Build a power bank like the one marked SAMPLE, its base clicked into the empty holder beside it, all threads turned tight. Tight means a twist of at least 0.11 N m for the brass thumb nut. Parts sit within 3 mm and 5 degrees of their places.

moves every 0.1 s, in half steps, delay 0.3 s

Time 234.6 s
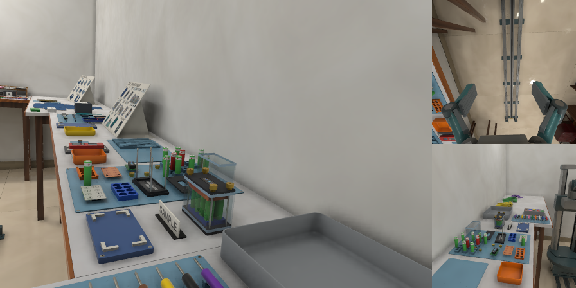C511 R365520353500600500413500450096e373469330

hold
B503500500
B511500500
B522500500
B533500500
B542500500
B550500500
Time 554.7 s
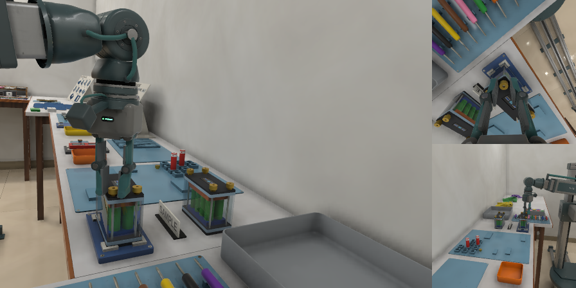C511 R465543364500600500400500499022e447490347

R500500500500366500500
R500500500500366500500
R500500500500366500500
R500500500500366500500
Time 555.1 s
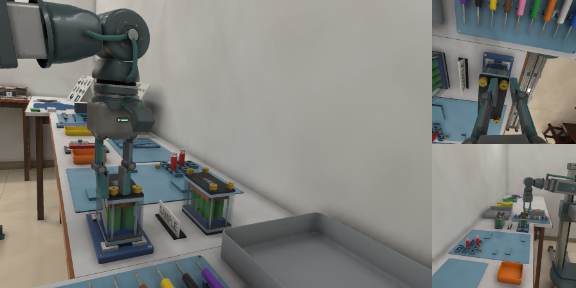C511 R465543364500600500432500426022e447490347

R500500500500374500500
R500500500500412500500
hold
R500500500502486499500
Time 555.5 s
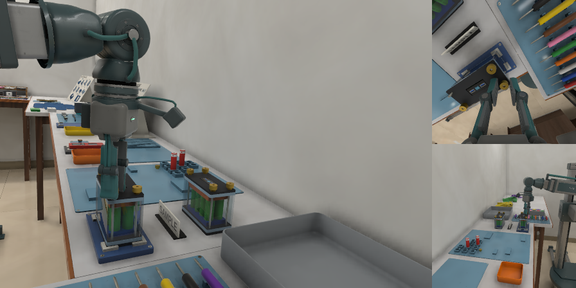C511 R465543364500600500507500400022e447490348

hold
hold
R500500500500500500489
hold
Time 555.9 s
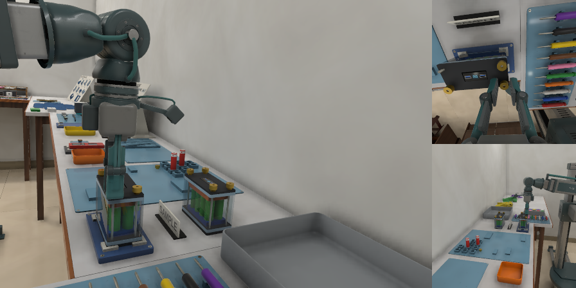C511 R465543364500600500544500410022e447490348

hold
hold
hold
hold
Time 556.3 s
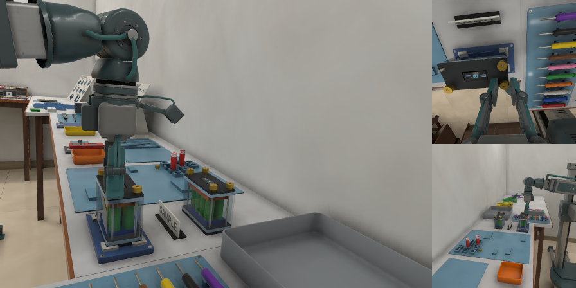C511 R465543364500600500545500411019e447490347

R500500500500508500495
R500500500500546500500
R500500500500588500500
R500500500500618500500
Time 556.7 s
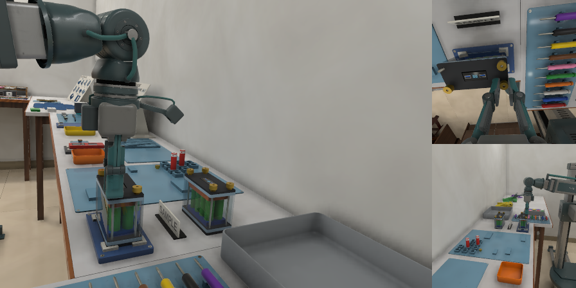C511 R465543364500600500544500410014e447490347

R500500500500630500500
R500500500500634500500
R500498500500634500500
R500498500500634500500
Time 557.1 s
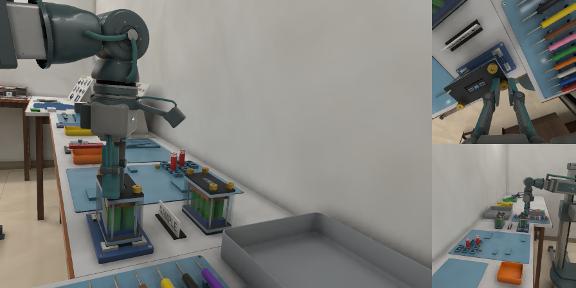C511 R465543364500600500494500400014e446490347

R500498500500634500500
R500498500500634500500
R500498500500634500500
R500498500500632500500
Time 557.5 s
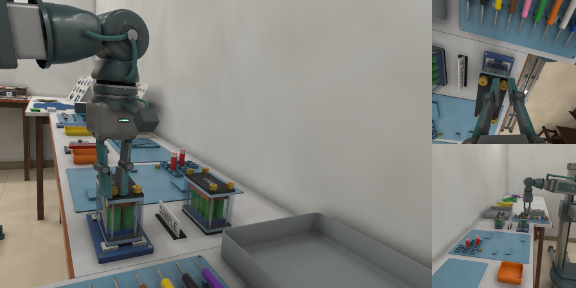C511 R465543364500600500417500444014e446490347

R500498500500632500500
R500498500500634500500
R500498500500634500500
R500498500500634500500
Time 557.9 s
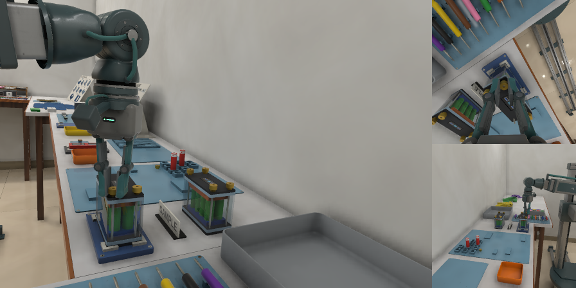C511 R465543364500600500402500522014e446490348

R500498500500634500500
R498498501500634500500
R498498501500634500500
R498498501500634500500
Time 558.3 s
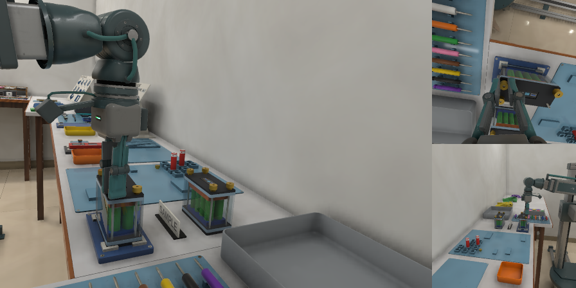C511 R465543364500600500440500580014e447490348

R498498501500634500500
R498498501500634500500
R498498501500632500500
R498498501500632500500
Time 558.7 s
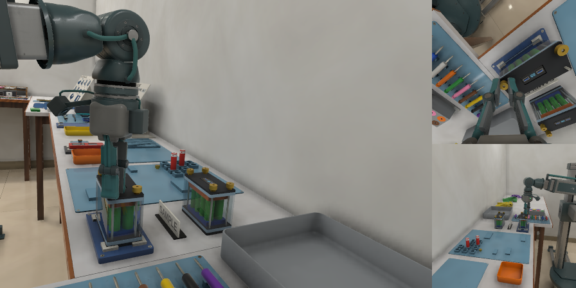C511 R465543364500600500518500598014e447490348

R498498501502634499500
R498498501502634499500
R498498501500634500500
R498498501500634500500
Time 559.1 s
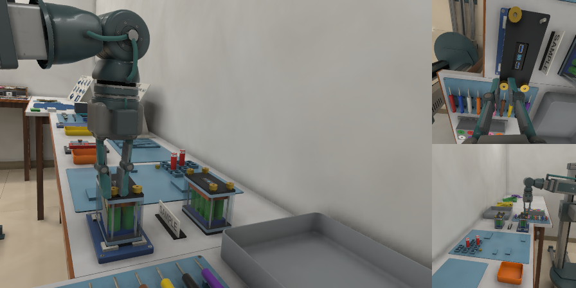C511 R465543364500600500583500555014e447490348

R498498501500626500500
R498498501500588500500
R500498500500546500500
hold
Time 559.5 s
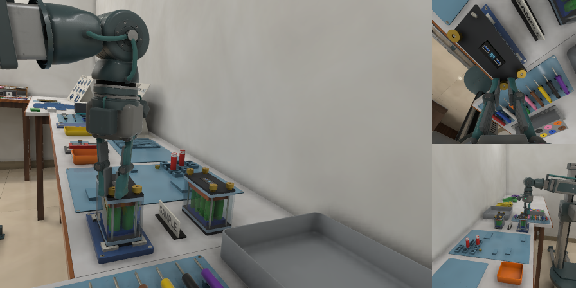C511 R465543364500600500597500477014e446490348

hold
hold
hold
hold
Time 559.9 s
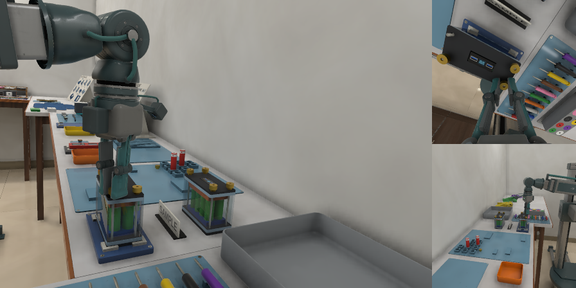C511 R465543364500600500586500450014e447490348

hold
R498496501
hold
hold
R500496500500500500510
R500496500500500500508
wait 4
R500500500500476500500
